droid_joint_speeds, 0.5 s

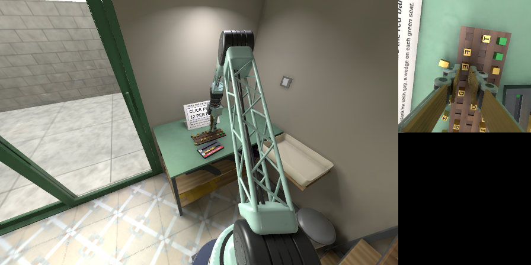R joints 25 56 84 0 41 -114, 849 -380 57, 0 0 -100, -100 2 0, 19. Torso joints 144. Base. Camera 55 171 804, 68 -35 -64, -46 -89 0

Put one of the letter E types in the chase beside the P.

[0.00, 0.02, 0.00, 0.00, -0.02, 0.00, 1.00, 0.000, 0.000, 0.000, 0.000]
